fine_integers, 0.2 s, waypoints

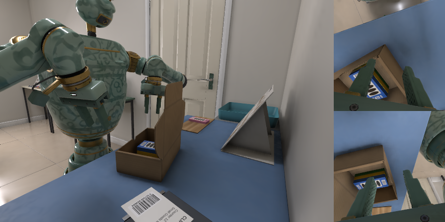R 441 -222 184, -11 40 -91, -96 -28 0, 44. L 373 96 145, 5 -17 -98, 49 86 -12, 44. Base. Camera 840 -467 328, -55 80 -24, 82 57 2
44107,-22179,18399,-22734,17120,4903,4390,37314,9585,14530,7634,29463,-2316,4417,0,0,0

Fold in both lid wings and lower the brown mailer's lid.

44102,-22187,18397,-22732,17120,4905,4390,37288,9585,14534,7634,29463,-2317,4417,108,-214,355
